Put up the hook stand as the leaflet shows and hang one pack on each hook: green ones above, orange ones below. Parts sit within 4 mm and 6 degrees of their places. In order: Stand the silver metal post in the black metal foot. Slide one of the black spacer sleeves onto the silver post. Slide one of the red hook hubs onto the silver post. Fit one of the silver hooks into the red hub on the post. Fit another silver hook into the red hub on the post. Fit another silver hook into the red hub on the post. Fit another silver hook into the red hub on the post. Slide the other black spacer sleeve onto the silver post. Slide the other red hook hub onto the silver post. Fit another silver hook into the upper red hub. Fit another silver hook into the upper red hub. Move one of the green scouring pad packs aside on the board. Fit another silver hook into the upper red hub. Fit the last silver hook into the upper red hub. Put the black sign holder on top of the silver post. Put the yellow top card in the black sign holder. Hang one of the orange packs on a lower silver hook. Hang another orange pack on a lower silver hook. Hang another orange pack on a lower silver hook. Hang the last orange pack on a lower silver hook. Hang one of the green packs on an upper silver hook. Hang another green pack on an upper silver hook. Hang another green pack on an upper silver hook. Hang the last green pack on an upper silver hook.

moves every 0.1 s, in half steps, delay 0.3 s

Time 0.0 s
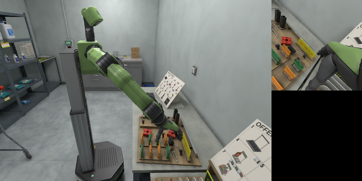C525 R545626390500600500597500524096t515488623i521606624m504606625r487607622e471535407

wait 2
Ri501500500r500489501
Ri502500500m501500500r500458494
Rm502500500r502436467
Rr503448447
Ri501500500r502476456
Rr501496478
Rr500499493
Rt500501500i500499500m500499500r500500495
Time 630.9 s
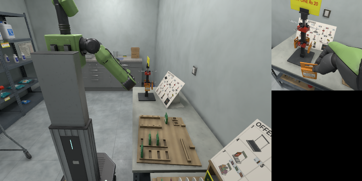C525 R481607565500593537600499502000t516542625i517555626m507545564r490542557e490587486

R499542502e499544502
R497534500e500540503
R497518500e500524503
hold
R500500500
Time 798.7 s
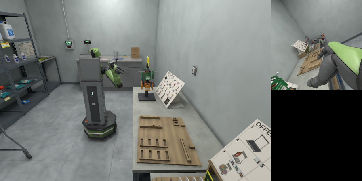C525 R469602602588536469470492405048t515504625i515589626m506543574r490540566e449658652

done
